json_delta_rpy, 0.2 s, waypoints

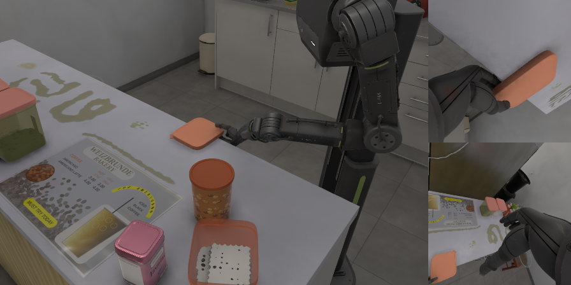R 474 28 1521, 0 0 -100, 100 0 0, 81, tips 13 -10 103, 18 89 104, 3 90 105, -11 90 102, -24 88 86. L 386 20 992, 76 -64 12, -9 8 99, 14, tips 13 -25 105, 20 -51 106, 5 -52 105, -8 -34 56, -18 -33 50. Camera 483 978 1652, -7 -80 -59, -100 9 0

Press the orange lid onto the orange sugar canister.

{"right": {"rotation": {"roll": -0.1, "pitch": 0.1, "yaw": 0.0}}, "left": {"position": {"x": -0.1, "y": -0.1, "z": 0.0}, "grip": 0.05, "thumb": {"thumb_x": 0.0, "thumb_y": -6.0, "thumb_z": 0.0}, "index": {"index_x": 0.0, "index_y": 6.0, "index_z": 0.0}, "middle": {"middle_x": 0.0, "middle_y": 5.0, "middle_z": 0.0}, "ring": {"ring_x": -0.1, "ring_y": 0.6, "ring_z": -0.1}, "little": {"little_x": -0.2, "little_y": 0.1, "little_z": -0.5}}}
